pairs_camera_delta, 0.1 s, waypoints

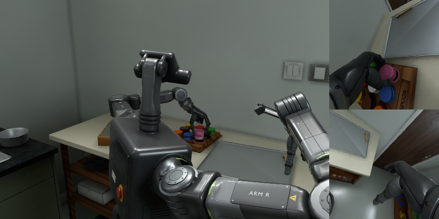R 388 160 870, 2 96 30, 75 -21 62, 96, tips 15 -12 123, 21 106 124, 4 106 125, -13 107 122, -28 104 102. L 180 109 1545, 1 96 29, -99 5 -11, 44, tips 15 -17 124, 24 -76 125, 6 -76 125, -10 -43 56, -22 -42 51. Base. Camera 646, -1 -96 -29

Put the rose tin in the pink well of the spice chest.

R: position x=+0 y=+0 z=+0 rotation rx=+0.2 ry=+0.9 rz=-0.1 | L: position x=+1 y=+8 z=+3 rotation rx=+0.3 ry=-0.3 rz=+0.4 grip=-14 thumb thumb_x=+1 thumb_y=-27 thumb_z=-6 index index_x=-1 index_y=+13 index_z=-2 middle middle_x=+0 middle_y=+12 middle_z=-3 ring ring_x=+0 ring_y=+1 ring_z=+1 little little_x=+0 little_y=+0 little_z=+0 | base forward=+0 left=+0 turn_left=+0.0
